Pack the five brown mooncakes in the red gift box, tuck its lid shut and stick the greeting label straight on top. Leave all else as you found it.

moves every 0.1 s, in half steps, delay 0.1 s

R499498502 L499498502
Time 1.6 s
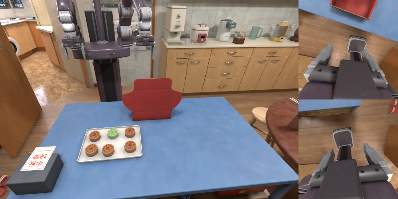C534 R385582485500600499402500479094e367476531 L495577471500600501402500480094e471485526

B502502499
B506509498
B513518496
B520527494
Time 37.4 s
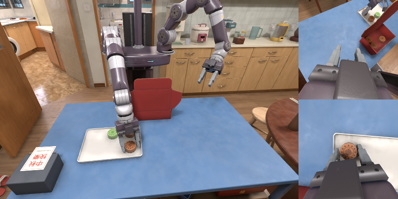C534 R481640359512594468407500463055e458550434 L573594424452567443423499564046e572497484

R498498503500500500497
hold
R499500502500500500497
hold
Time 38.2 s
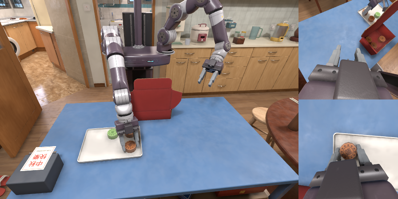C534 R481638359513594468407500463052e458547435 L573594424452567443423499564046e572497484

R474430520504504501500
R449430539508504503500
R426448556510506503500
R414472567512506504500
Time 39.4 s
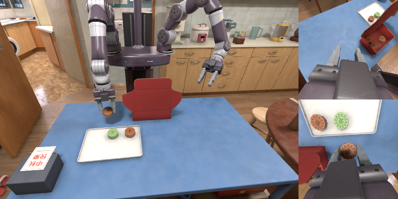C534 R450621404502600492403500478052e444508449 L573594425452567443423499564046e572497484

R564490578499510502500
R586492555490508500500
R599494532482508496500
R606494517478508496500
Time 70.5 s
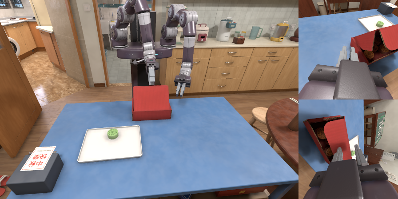C534 R506598435509564424507423436041e484498501 L544620431464549421411507545007e559525497

L489520446520530490497
L489520446520530490500
L488520447520532490500
L488524445520532490500
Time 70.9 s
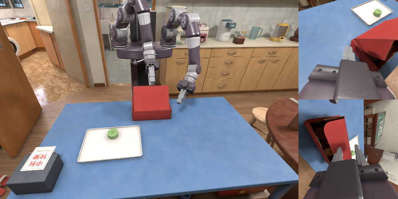C534 R506598435509564424507423436041e484498501 L542625419451562439424504565000e560529489

L483530444519530492500
L471544447513520493500
L458552457508510496500
L454540481
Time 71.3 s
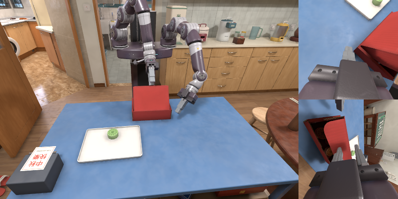C534 R506598435509564424507423436041e484498501 L537634407446571454435500576000e557543481

L461522505500502500500
L477508513
hold
hold
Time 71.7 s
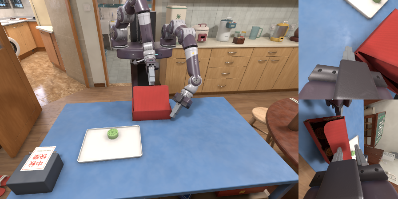C534 R506598435509564424507423436041e484498501 L532637408446571454436500577000e555545481

R501516498497502500500
R507532498493504499500
R511540499488504499500
R513540503487502497500
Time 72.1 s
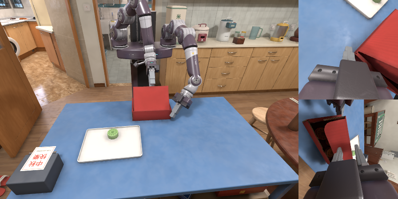C534 R507603434507561421506421439041e488504499 L532637408446571454436500577000e555545481

R512538507487500497500
R511538509484500498500
R507538511484500498500
R506540512487500497500
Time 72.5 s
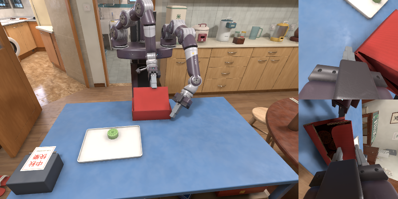C534 R510611436507553415505415447042e495514497 L532637408446571454436500577000e555545481

R504542511491500498500
R501540511496498499492
R500528510
R498518509500500500492
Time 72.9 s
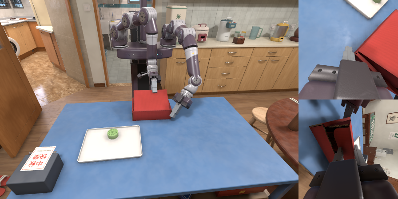C534 R510619438507550414504413450035e499522496 L532637408446571454436500577000e555545481

R498510506500500500500
R498508506500500500494
hold
R498500503500498500490
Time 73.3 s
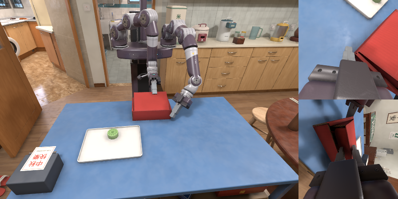C534 R510620439507550414504413450027e500524496 L532637408446571454436500577000e555545481

R498498503500498500490 L495498503
R498500503500500500506
hold
hold
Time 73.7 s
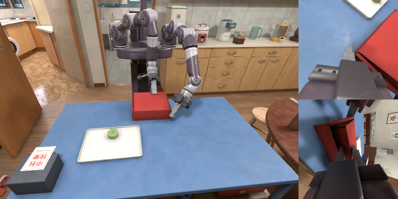C534 R510621439507550414504413450027e500524497 L532637408446571454436500577000e555545481

R499498502
R499498502500500500509 L499496502
R498496506 L507482495
R497490510 L516460490500502500500
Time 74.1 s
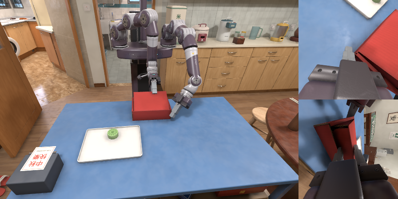C534 R510620440507550414504413450037e500523497 L532636407446571455436500577000e555544481

R495482529 L512432504500506500500
R489474550498500499495 L499414527500510500500
R458468544496500499500 L481408546500512500500
R423464524490500500496 L463416557500514500500
